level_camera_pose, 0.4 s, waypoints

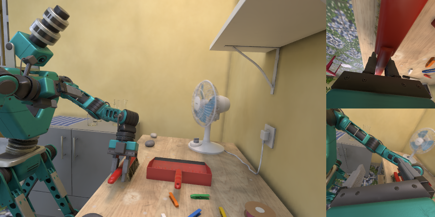R -335 77 636, 27 27 93, 90 -41 -14, 94. L -131 329 584, -5 90 -44, 99 0 -11, 26. Camera 371, 1 14 99, 100 -6 0
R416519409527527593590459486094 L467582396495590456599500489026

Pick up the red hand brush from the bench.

L465577413489590458597500474000
